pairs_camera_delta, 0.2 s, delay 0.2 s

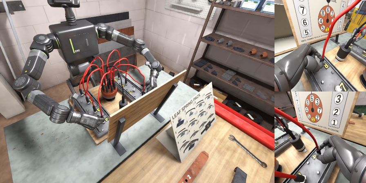R -210 155 769, 32 13 94, 87 35 -34, 5, tips 16 33 124, 16 61 126, 6 45 63, -10 43 56, -22 42 51. L 46 10 939, -66 71 25, -38 -59 71, 3, tips 17 -34 124, 16 -59 125, 7 -45 62, -10 -43 56, -22 -42 51. Base. Camera 764, 5 -73 -68

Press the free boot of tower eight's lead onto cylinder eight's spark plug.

R: position x=-4 y=+0 z=-10 rotation rx=+0.0 ry=-0.3 rz=+0.1 grip=+7 thumb thumb_x=+0 thumb_y=-7 thumb_z=+0 index index_x=+0 index_y=+6 index_z=-1 middle middle_x=+0 middle_y=+0 middle_z=+2 ring ring_x=+0 ring_y=+0 ring_z=+3 little little_x=+0 little_y=-2 little_z=+2 | L: position x=-2 y=+11 z=+12 rotation rx=+0.7 ry=+0.3 rz=+0.0 grip=-3 thumb thumb_x=+1 thumb_y=-34 thumb_z=-17 index index_x=+8 index_y=+35 index_z=-20 middle middle_x=+0 middle_y=+0 middle_z=+0 ring ring_x=+0 ring_y=+0 ring_z=+0 little little_x=+0 little_y=+0 little_z=+0 | base forward=+0 left=+0 turn_left=+0.0
